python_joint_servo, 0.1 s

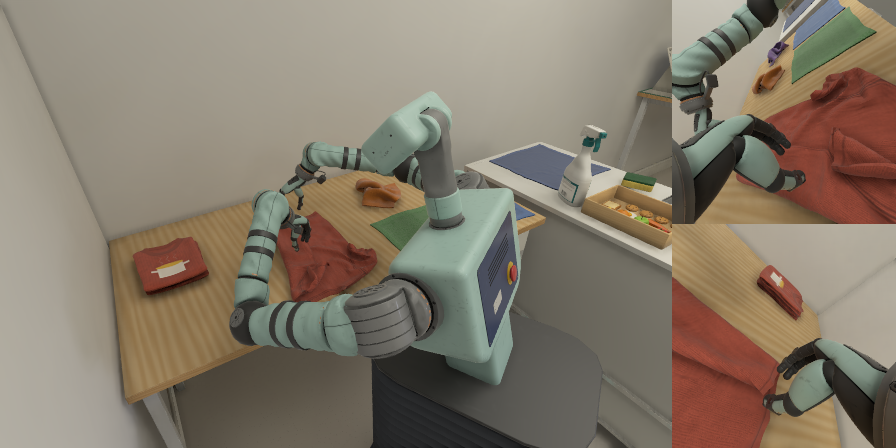R joints 79 56 -45 77 106 -75 8, 677 -201 857, 1 1 -100, 71 70 1, 32, tips 12 17 104, 18 62 105, 3 62 105. L joints 76 25 -36 95 103 -101 16, 519 -47 867, 1 -1 -100, -12 99 -1, 34, tips 13 -16 104, 17 -63 105, 3 -63 105. Torso joints 129. Base. Camera -84 643 1523, 48 -69 -55, -84 -55 -4
right.servo_j([1.373, 0.982, -0.790, 1.338, 1.844, -1.311, 0.144])
right.gripper.move(0.032)
right.move_thumb(0.012, 0.017, 0.104)
right.move_index(0.018, 0.062, 0.105)
right.move_middle(0.003, 0.062, 0.105)
left.servo_j([1.328, 0.445, -0.624, 1.666, 1.795, -1.757, 0.287])
left.gripper.move(0.034)
left.move_thumb(0.013, -0.016, 0.104)
left.move_index(0.017, -0.063, 0.105)
left.move_middle(0.003, -0.063, 0.105)
torso.move(0.129)
base.move(0.000, 0.000, 0.000)

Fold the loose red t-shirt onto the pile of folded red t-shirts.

right.servo_j([1.384, 0.923, -0.796, 1.261, 1.837, -1.307, 0.078])
right.move_thumb(0.013, 0.017, 0.105)
right.move_index(0.018, 0.061, 0.105)
right.move_middle(0.004, 0.062, 0.105)
left.servo_j([1.298, 0.470, -0.628, 1.705, 1.874, -1.785, 0.217])
left.gripper.move(0.033)
left.move_thumb(0.013, -0.017, 0.104)
left.move_index(0.017, -0.062, 0.105)
